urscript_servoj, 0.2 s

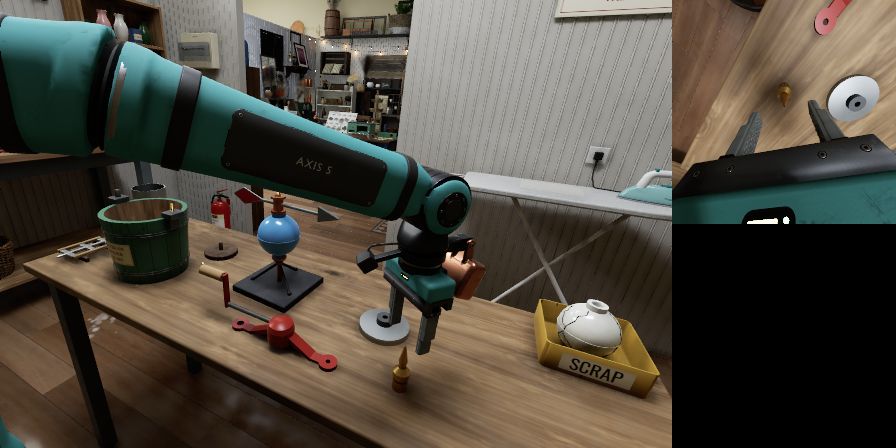R joints 16 -3 111 0 72 0, 589 -152 123, 0 0 -100, 28 96 0, 65. Camera 206 -389 471, 62 69 -36, 76 -65 5
servoj([0.2815, -0.0562, 1.9430, 0.0024, 1.2534, -0.0017])
rq_move(104)

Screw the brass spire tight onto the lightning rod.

servoj([0.2819, -0.0517, 1.9547, 0.0025, 1.2374, -0.0022])
